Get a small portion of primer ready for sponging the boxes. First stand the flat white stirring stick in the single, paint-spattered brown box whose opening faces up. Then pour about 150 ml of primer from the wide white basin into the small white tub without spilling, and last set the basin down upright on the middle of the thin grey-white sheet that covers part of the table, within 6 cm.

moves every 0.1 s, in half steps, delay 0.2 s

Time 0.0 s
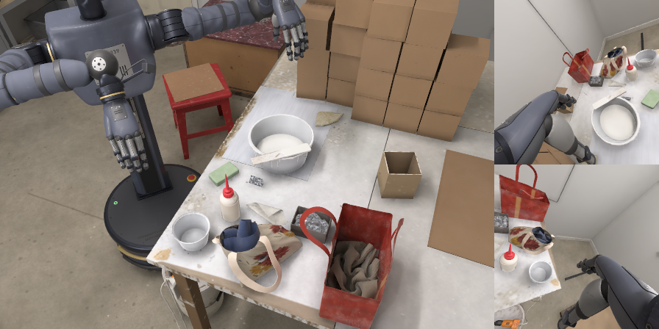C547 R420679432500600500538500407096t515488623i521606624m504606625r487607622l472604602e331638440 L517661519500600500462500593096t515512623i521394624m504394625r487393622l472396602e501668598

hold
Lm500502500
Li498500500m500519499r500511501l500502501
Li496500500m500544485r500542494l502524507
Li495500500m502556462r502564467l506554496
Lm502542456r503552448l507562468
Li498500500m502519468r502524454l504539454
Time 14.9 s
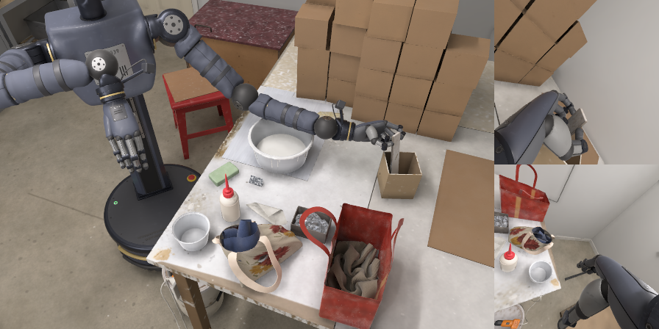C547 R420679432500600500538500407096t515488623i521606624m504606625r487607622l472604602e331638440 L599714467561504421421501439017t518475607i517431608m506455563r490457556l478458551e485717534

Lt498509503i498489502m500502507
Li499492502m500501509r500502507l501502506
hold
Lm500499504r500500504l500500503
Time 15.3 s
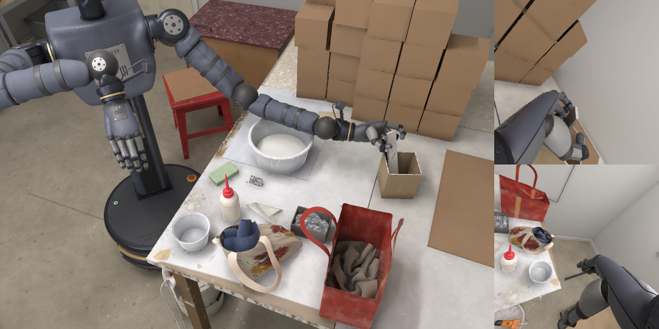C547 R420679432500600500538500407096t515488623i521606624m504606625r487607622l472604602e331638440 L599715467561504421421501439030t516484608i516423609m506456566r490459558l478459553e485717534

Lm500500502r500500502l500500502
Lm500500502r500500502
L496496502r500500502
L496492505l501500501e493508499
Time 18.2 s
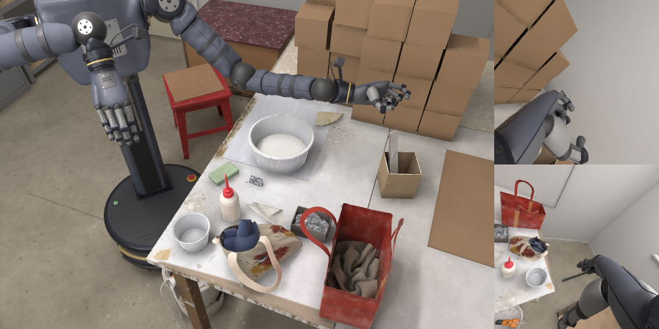C547 R420656432500600500538500407096t515488623i521606624m504606625r487607622l472604602e331616440 L596681472561504421421501439034t515487610i515420610m506456574r490459566l479460559e484700540

R500462500e500460500 L500460500e500460500
R500460500e500460500 L500460500e500460500
R500460500e500462500 L500462500e500460500
R498460501e500462500 L500462500e500460500
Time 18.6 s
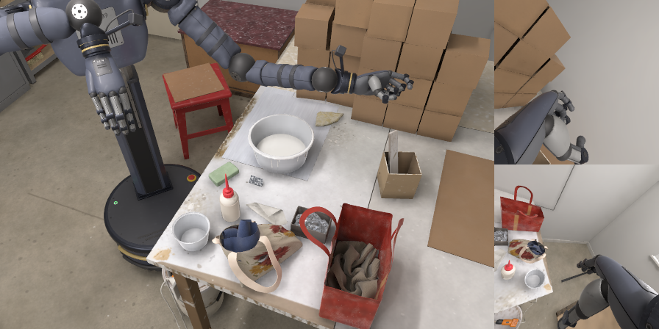C547 R420646432500600500538500407096t515488623i521606624m504606625r487607622l472604602e331607440 L595671472561504421421501439034t515487610i515420610m506456574r490459566l479460559e484691540

R498460501e500460500 L498458501e500460500
R499460498e500458500 L498458501e500460500
R500462500e500460500 L500462500e499460498
R500468500e499464498 L500470500e496462497
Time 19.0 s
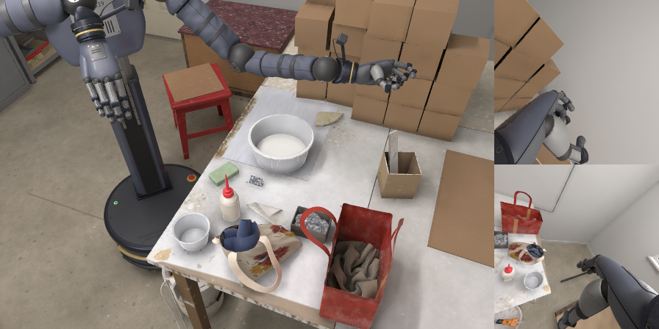C547 R420637432500600500538500407096t515488623i521606624m504606625r487607622l472604602e331599440 L595663472561504421421501439034t515487610i515420610m506456574r490459566l479460559e484682540

R500480500e499474498 L500480500e497472499
Le498486501
hold
hold
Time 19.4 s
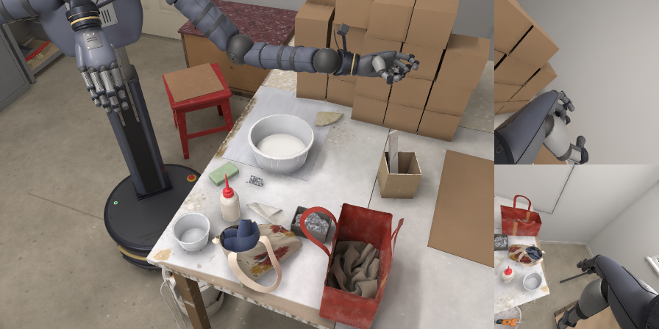C547 R420632432500600500538500407096t515488623i521606624m504606625r487607622l472604602e331591440 L596657472561504421421501439034t515487610i515420610m506456574r490459566l479460559e484675540

hold
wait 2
Lt501502503i500497505m500500504r500501501
Lt503508510i501489512m499497521r500503512l501502506
Lt500516513i503480513m498475542r499492538l501500526
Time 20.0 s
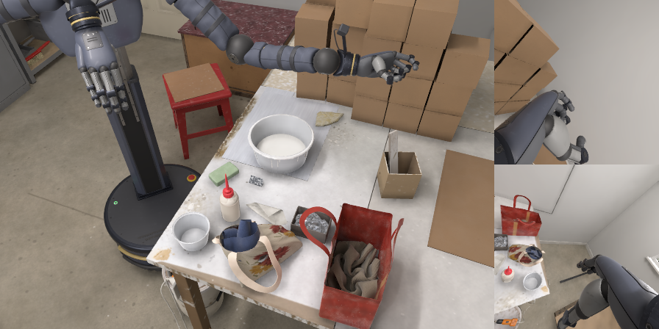C547 R420632432500600500538500407096t515488623i521606624m504606625r487607622l472604602e331591440 L596657472561504421421501439034t515487610i515420610m506456574r490459566l479460559e484674540

Lt500521510i504482509m498452544r497458554l497477546
Lt499517504i505487502m499442529r498435542l491443540
Lm500465511r499449520l492437518
Lt499504500m500481501r500475502l494456497
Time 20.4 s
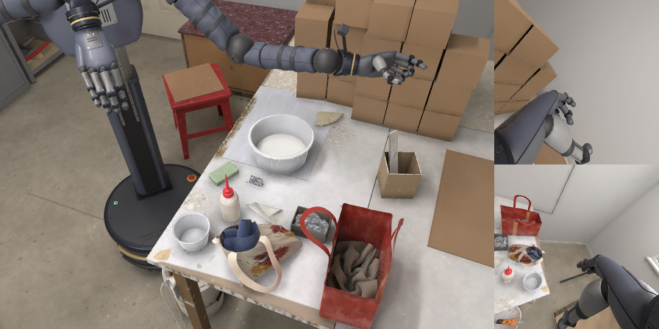C547 R420632432500600500538500407096t515488623i521606624m504606625r487607622l472604602e331591440 L596657472561504421421501439059t516498621i517403624m505446607r489460591l480463575e484674540

Lm500492499r500487498l501485494
Lt499498501i500499500m500498499r500494498l501497498
R497504499 L495502503502500499500t500488501i500508500m500510499r500505498l502507503
R495510496502500499500 L488504507504502498500t500486501i500510500m500512500r500510499l500506503
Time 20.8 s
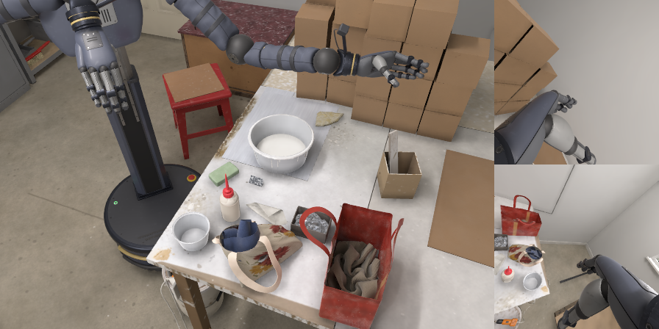C547 R420632432500600500538500407096t515488623i521606624m504606625r487607622l472604602e331591440 L596657472561504421421501439096t515512623i521397625m504398626r488401623l471399604e484674540

R493520490504500498500 L476512510510504497500t500487500i500511500m500512500r500511500l500509504
R489532483505500497500 L462518518517506498500t500490500i500510500r500511500l500509503
R483546477507500496500 L447528523523510497500t500495500i500503500r500508500
R480558470508500494500 L434534530529512494500t500496500i500502500m500504500r500503500
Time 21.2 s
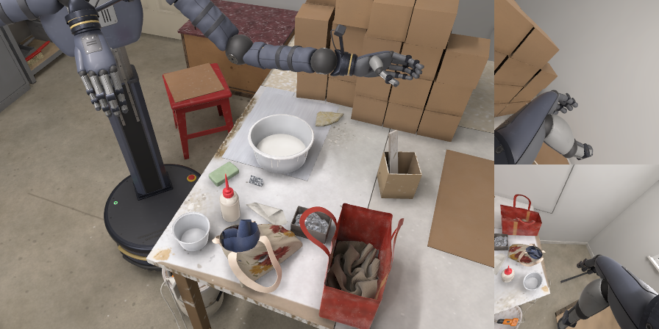C547 R420634431501600501538501407096t515488623i521606624m504606625r487607622l472604602e330592439 L593659473560506420420504440076t515498624i521407625m504407625r488406621l472405607e483676544

R478568466510500493500 L426540535533514494500t500496500i500501500m500501500r500502500e487516609
R476572463511500492500 L423542534536516495500t500490500i500505500m500503500e489504612
R476572463511498492500 L421544535536516495500t500498500i500501500m500501500e487496604
R478572462512498493500 L421544535535514493500t500492500i500504500m500504500e483490597
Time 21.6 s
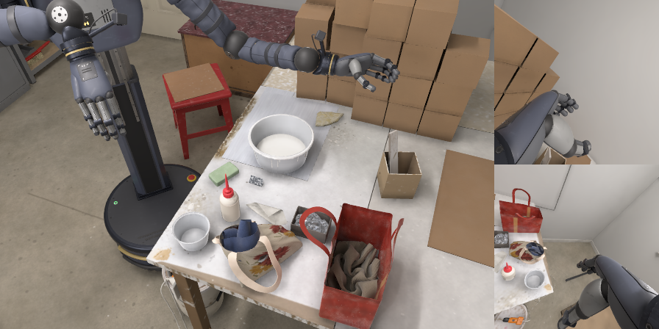C547 R416646425505600508538505408096t515488623i521606624m504606625r487607622l472604602e323601437 L579667480554521419416518449065t515492624i521412626m504412625r488413622l472412609e479681563

R478574462511500494500 L421542535537514492500t500505500i501500500m500502500e485484592
R476574463510500493500 L423542534537516492500
R476574463511500492500 L423542534536516495500t500506500i500499500
R476572463511500492500 L423544534536514495500
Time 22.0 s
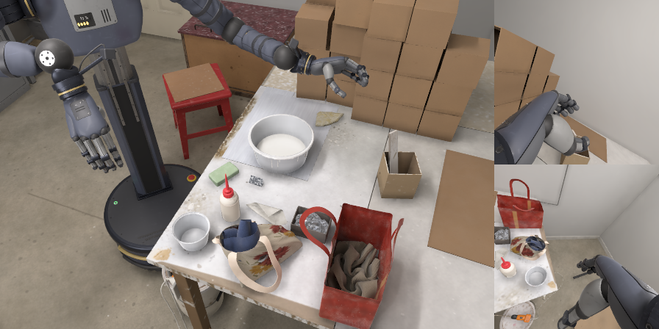C547 R411662417509598517539512409096t515488623i521606624m504606625r487607622l472604602e315612436 L562677487547541422413534465055t515486625i521416626m504415625r488414621l472412609e476680584

R478572462510500493500 L422544532535514493500e485470567
R478574462510500493500 L420546533535516493500
R478574462511500492500 L422546532536516495500
R476574463511500492500 L422550532536514495500
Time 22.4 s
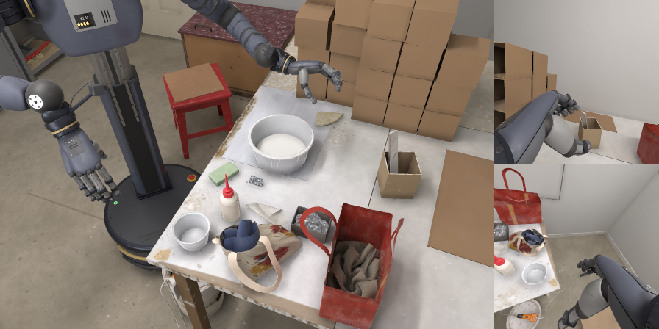C547 R406678409515596525541517410096t515488623i521606624m504606625r487607622l472604602e310622437 L544687495541559430412545486062t515491624i521415626m504415625r488414621l472412609e472674600

R476572463510500493500 L422554532536514495500e489472540
R476572463511500494500 L420558533536514495500e492474536
R478574462511500494500 L421560530536516495500e488480529
R479574464510500493500 L421562530536516495500e487486523
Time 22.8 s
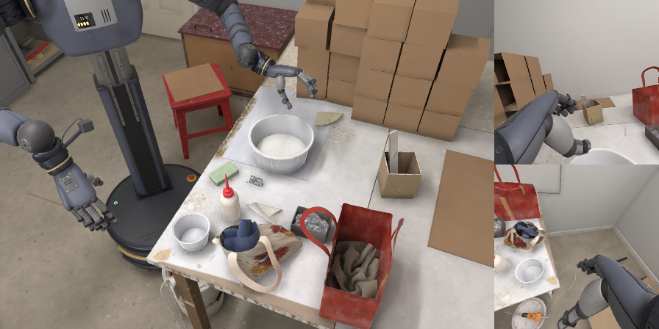C547 R402694402520592533542522412096t515488623i521606624m504606625r487607622l472604602e308631438 L527699503537574444413549508062t515492624i521415626m504415625r488414621l472412609e469669610

R479572464510500493500 L422562532536514495500e489490517
R480568466510500493500 L424560531533514494500e489494513
R482558471508500494500 L433554526529512496500
R485546476507500496500 L443546521525510496500
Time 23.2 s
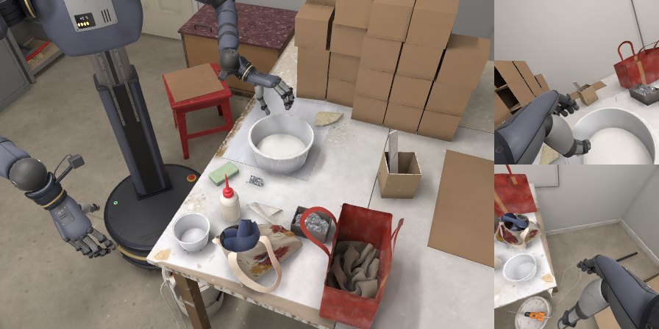C547 R397710394524588541544528414096t515488623i521606624m504606625r487607622l472604602e310640440 L509713510535585461418548531062t515492624i521415626m504415625r488414621l472412609e466665616

R491534482505500497500 L460534514519508497500
R495520491 L476522510512504501500
R497510495 L488510507505502502500
R499504498500500500500
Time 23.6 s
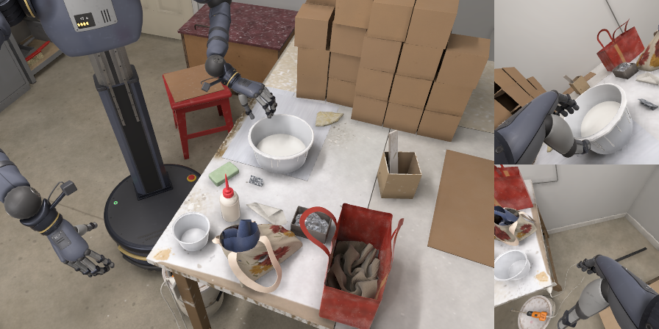C547 R394721389527584546545531416096t515488623i521606624m504606625r487607622l472604602e316647441 L497723516536590475423544546062t515492624i521415626m504415625r488414621l472412609e463666617

L498500501
hold
hold
Le528488492
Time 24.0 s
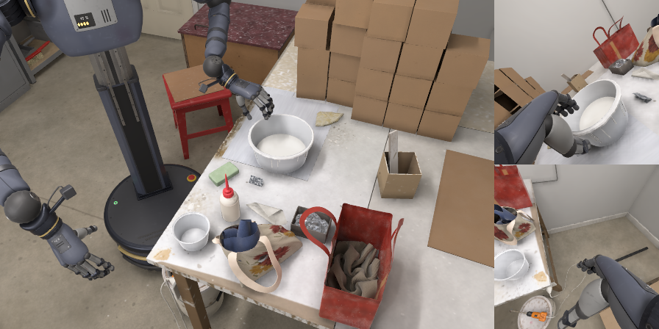C547 R394722388528584546545531416096t515488623i521606624m504606625r487607622l472604602e318648442 L495724517536591477423542548062t515492624i521415626m504415625r488414621l472412609e463666617

Le562470481
Le580460471
L501500497e579458465
Le573460459
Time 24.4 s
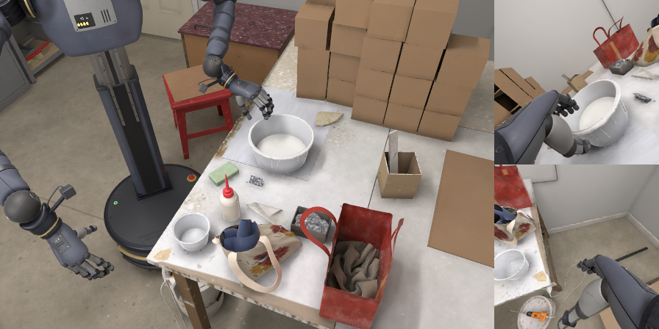C547 R393722388528584546545531416096t515488623i521606624m504606625r487607622l472604602e317648442 L495724517536591477423542547062t515492624i521415626m504415625r488414621l472412609e469663615

Le565462457
Le558464456
Le552466457
Le542472460
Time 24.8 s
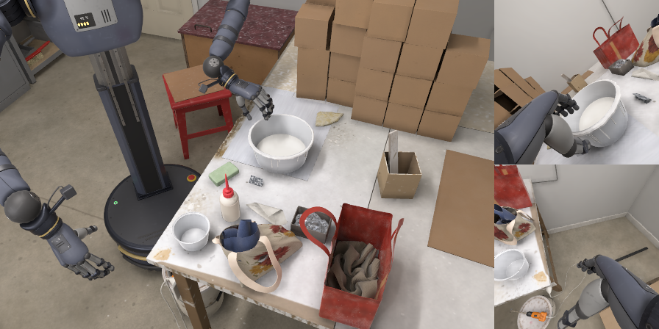C547 R394722388528584546545531416096t515488623i521606624m504606625r487607622l472604602e317648442 L495724516536591477423542547062t515492624i521415626m504415625r488414621l472412609e485655607

Le536476461
Le531478461
Le527480465
Le522482468
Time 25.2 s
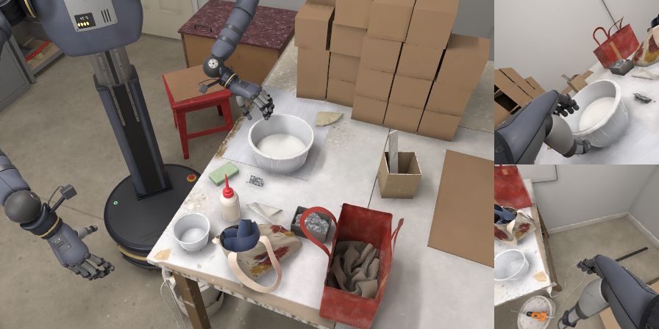C547 R394722388528584546545531416096t515488623i521606624m504606625r487607622l472604602e317648442 L495724516536591477423542547062t515492624i521415626m504415625r488414621l472412609e494648598

Le519484472
Le517486473
Le516488474
Le514488475
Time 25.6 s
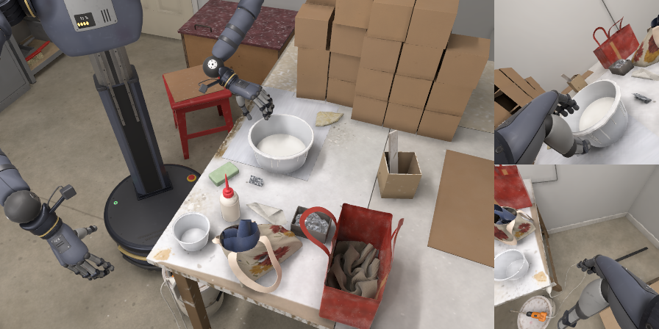C547 R394722388528584546545531416096t515488623i521606624m504606625r487607622l472604602e317648442 L495724516536591477423542547062t515492624i521415626m504415625r488414621l472412609e499644591

Le511490474
Le510490477
Le510490477
Le510490477
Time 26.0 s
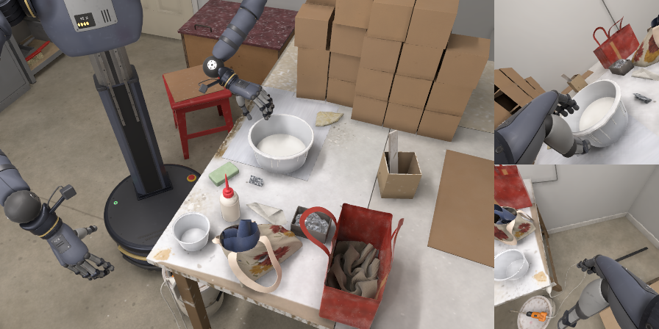C547 R394722388528584546545531416096t515488623i521606624m504606625r487607622l472604602e317648442 L495724516536591477423542547062t515492624i521415626m504415625r488414621l472412609e502642586

Le508492477
Le508492480
Le508492476
Le508490473
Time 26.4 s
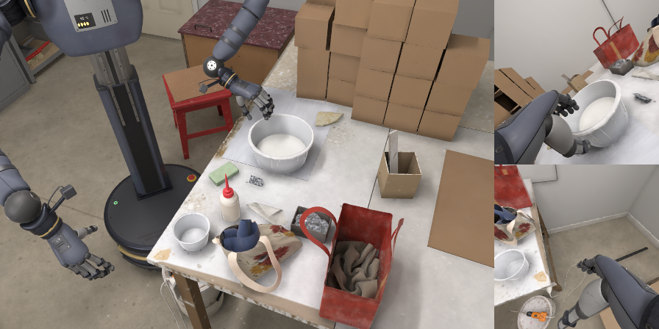C547 R394722388528584546545531416096t515488623i521606624m504606625r487607622l472604602e317648442 L495724516536591477423542547062t515492624i521415626m504415625r488414621l472412609e504640581

Le507492474
hold
hold
hold
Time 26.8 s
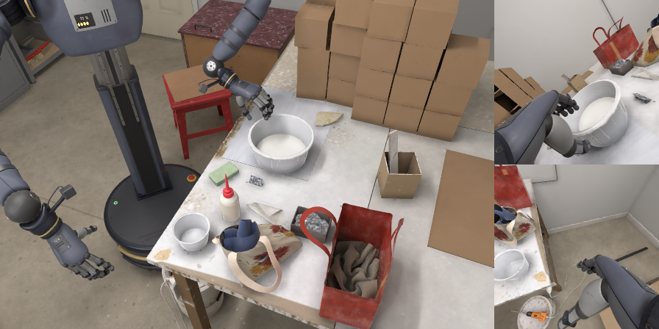C547 R394722388528584546545531416096t515488623i521606624m504606625r487607622l472604602e317648442 L495724516536591477423542547062t515492624i521415626m504415625r488414621l472412609e506638575

L500510500t500497500i500503500m500503500r500503500l500505500
L502520499t500495500i500504500m500505500r500505500l500506500
L505534497i500504500m500505500r500505500l500506500
L507544496t500496500i500505500m500505500r500505500l500506500
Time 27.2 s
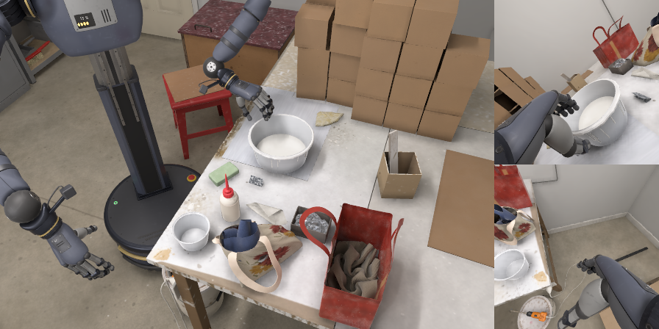C547 R394722388528584546545531416096t515488623i521606624m504606625r487607622l472604602e317648442 L495726516536591477423542547059t515490625i521416626m504416625r488416621l472415609e506638575

L506550495t500496500i500505500m500505500r500505500l500506500
L506550495t500496500i500505500m500505500r500505500l500506500
L505550497t500496500i500506500m500505500r500505500l500506500e493528474
L505546497t500496500i500506500m500505500r500505500l500502500
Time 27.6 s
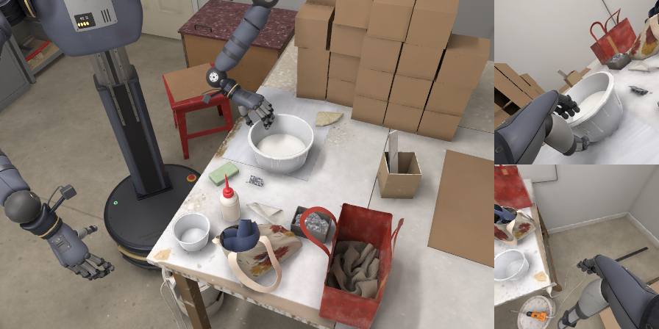C547 R394722388528584546545531416096t515488623i521606624m504606625r487607622l472604602e317648442 L497734516536591477423542547049t515486625i521421626m504422625r488421622l472422609e505644571

L504536498t500496500i500506500m500505500r500505500l500501500
L502526504t500496500i500506500m500505500r500505500
L502514504t500495500i500506500m500505500r500505500
Lt500495500i500506500m500505500r500505500
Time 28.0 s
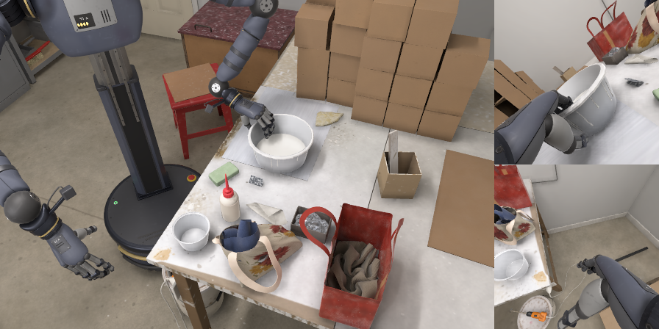C547 R393722388528584546545531416096t515488623i521606624m504606625r487607622l472604602e317648442 L498744514536590477423543548037t515481625i521429626m504429625r488428622l474423609e503649566

Lt500495500i500506500m500505500r500505500
Lt500495500i500506500m500505500r500505500
Lt500495500i500506500m500505500r500505500
Lt500495500i500506500m500505500r500505500l499502501
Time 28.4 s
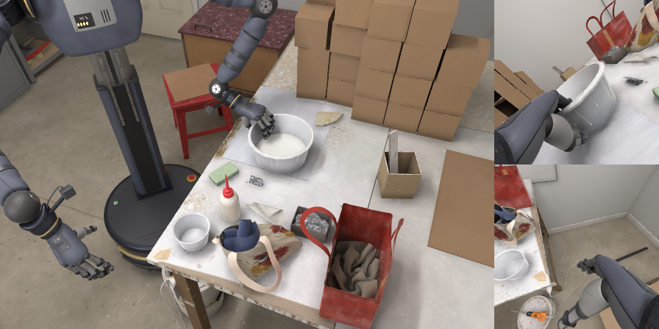C547 R393722388528584546545531416096t515488623i521606624m504606625r487607622l472604602e317648442 L498744514536590478423543548024t515475625i521437626m504435625r488434622l474422608e503650566

Lt500495500i500506500m500505500r500505500
Lt500495500i500507500m500505500r500505500
Lt500495500i500507500m500505500r500505500l499502500
Lt499500500m500505500r500505500
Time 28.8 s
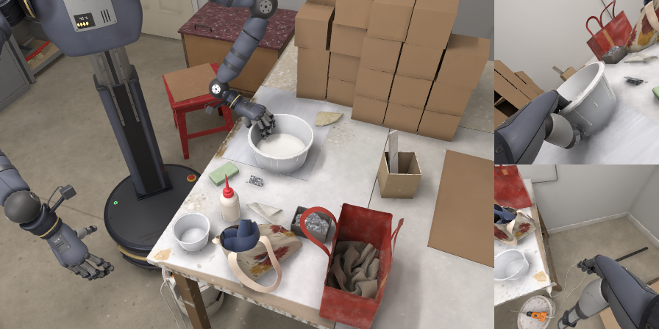C547 R393722388528584546545531416096t515488623i521606624m504606625r487607622l472604602e317648442 L498744514536590478423543548012t515469625i521444626m504441625r488440622l473421609e503650566

Lm500505500r500500499
Lt500497499i500502499m500501500r500502499l499502501
Lt502482494i499509496m500502498r500504498l499503501
Lt504468487i499516493m500506496
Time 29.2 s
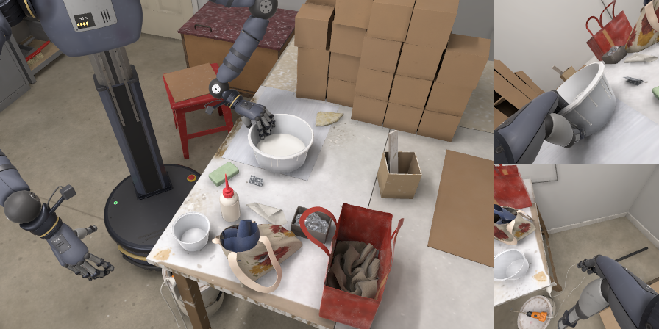C547 R393722388528584546545531416096t515488623i521606624m504606625r487607622l472604602e317648442 L498744514536590478423543548006t515469625i521449626m504446626r488442622l473421608e503650566

L499502507t505459479i498519490m500509495r501506498
L501498506t505462480m500507496
L502490504i500520489r501507497l500505500
L499480503
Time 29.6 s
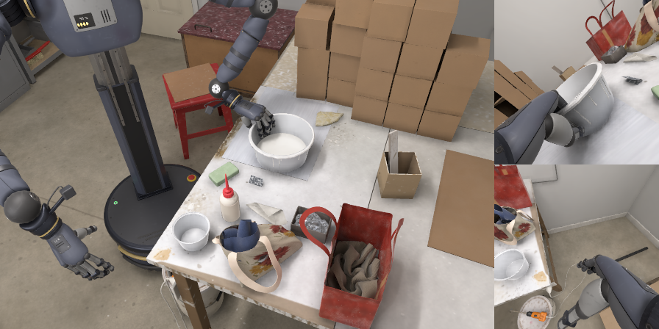C547 R393722388528584546545531416096t515488623i521606624m504606625r487607622l472604602e317648442 L498744514536591478423542549000t515464624i520453624m504449624r488442622l473421609e503650566

L496468500t505463480
L493460499i498521489r500505498l500504500
L492456497
L492456497
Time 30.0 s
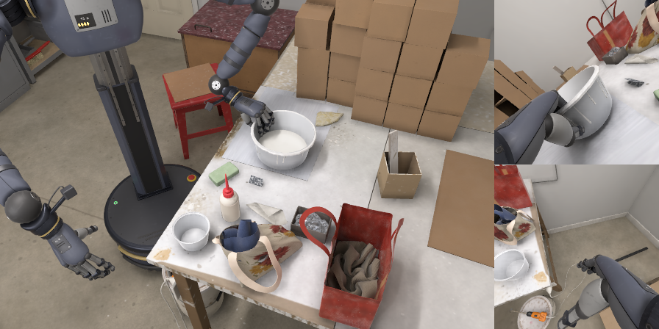C547 R394722388527584546545531416096t515488623i521606624m504606625r487607622l472604602e317648442 L498741515534591478422541548000t515465624i520453624m504450623r488445621l472425609e504648568

L492460502
L494472501
hold
hold
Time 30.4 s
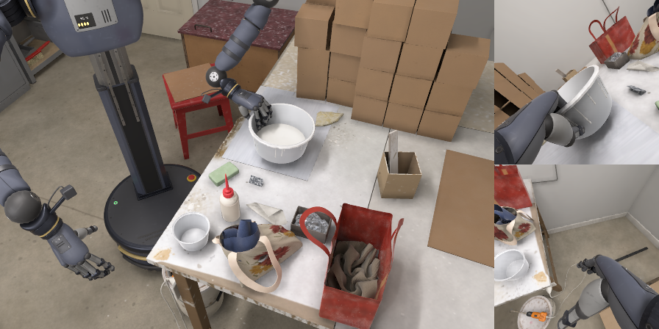C547 R394722388528584546545531416096t515488623i521606624m504606625r487607622l472604602e317648442 L496733515534592478422540548000t515465624i521453625m504450623r488445621l472426609e505643571

L498494501
hold
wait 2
L493494499497502495500t505462480i498522488m501505498r500503499l501501500
L486494496497504495500
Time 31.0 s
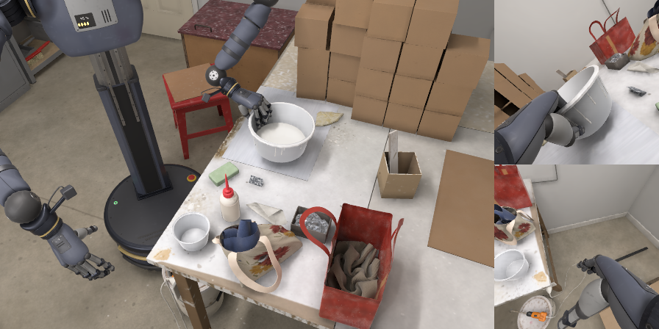C547 R394722388527584546545531416096t515488623i521606624m504606625r487607622l472604602e317648442 L496733515534592478422540548000t515465624i521453625m504450623r488445621l472426609e505642572

L477492494497506495500e498510483
L467492493497510495500
L455490488496514493500
L445490486495516494500
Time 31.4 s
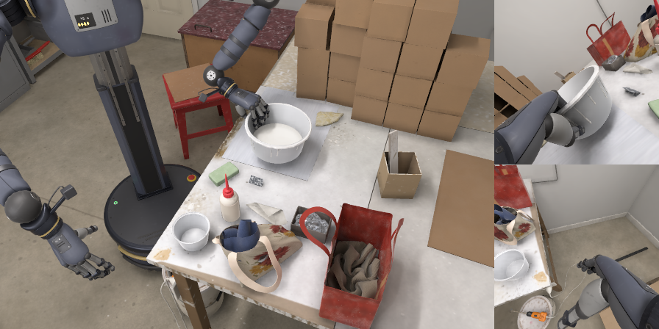C547 R394722388527584546545531416096t515488623i521606624m504606625r487607622l472604602e317648442 L494733514534591478424540550000t515465624i520453625m504450623r487445621l473427609e505643570

L438490485495518494500
L434490483496518493500
R498498501 L433490481496520493500e488532468
L432490479495520494500
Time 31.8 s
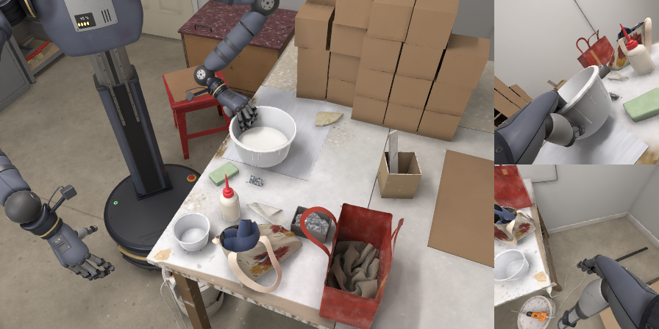C547 R394722388527584546545531416096t515488623i521606624m504606625r487607622l472604602e317648442 L481731510532591472432542559000t515465624i520453625m504451623r487445621l473427609e504647567

L432488479495520494500
L433488481495520496500
L435490480495520496500
L434490478495520496500e480534483
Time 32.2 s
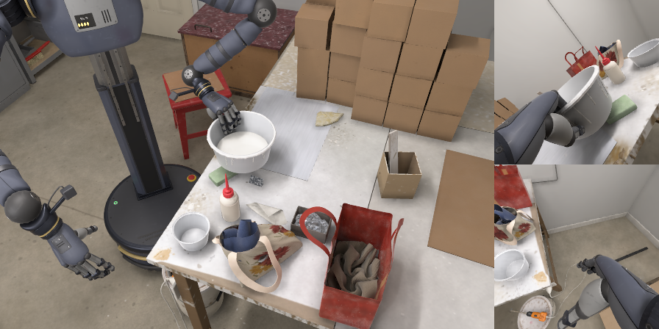C547 R394722388527584546545531416096t515488623i521606624m504606625r487607622l472604602e317648442 L467730505530590467442544568000t515465624i520453625m504451623r487445621l473427609e502654561

L436486473495518496500e479534482
L438484467499516498500
L439484462503512501500
L439482457505510502500
